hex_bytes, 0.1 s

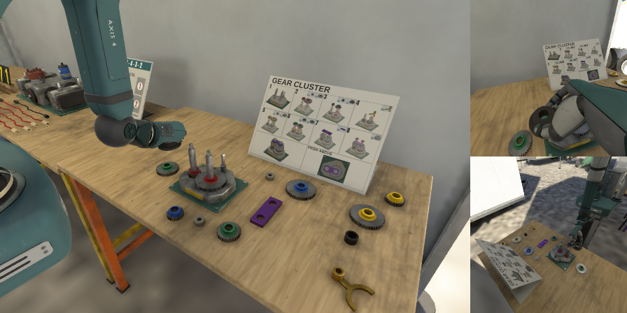R -193 355 658, -28 69 67, 92 0 38, 26, tips 15 19 124, 15 74 125, 6 45 63. Base. Camera 529, -1 53 85, 100 2 0

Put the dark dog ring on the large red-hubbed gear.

7B88FC78078B805852E47800800800800800800800800800800800800
